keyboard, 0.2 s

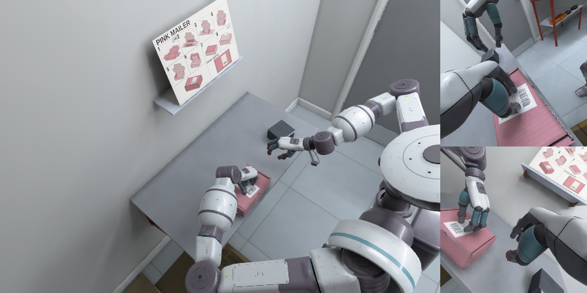R 220 1182 801, -40 91 15, -84 -42 33, 36, tips 21 30 153, 30 86 154, 6 86 155. L 78 1268 674, 1 100 -1, -71 0 -70, 28, tips 21 -34 153, 30 -82 154, 6 -82 154. Base. Camera 2212, -4 81 59, 100 5 0

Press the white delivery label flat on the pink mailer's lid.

R> d12 r10 w12 k1 e1 l1 z2 thumb 0 -2 0 index 1 2 0 middle 0 2 0 L> a10 r16 w10 x1
